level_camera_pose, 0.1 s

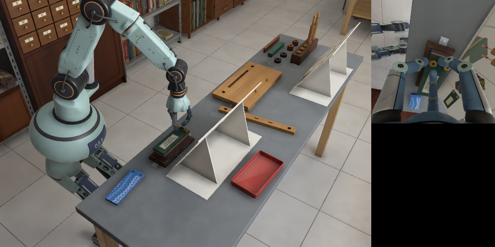R -37 922 1098, 0 100 0, 68 0 -74, 24, tips 0 -20 147, 17 10 146, -17 10 147. Base. Camera 1004, -1 64 77, 100 1 0
R491730524500600500568500426024t500500500i500500500m500500500 B500500500

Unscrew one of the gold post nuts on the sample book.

R491730525500600500523500403024t500500499m500500499
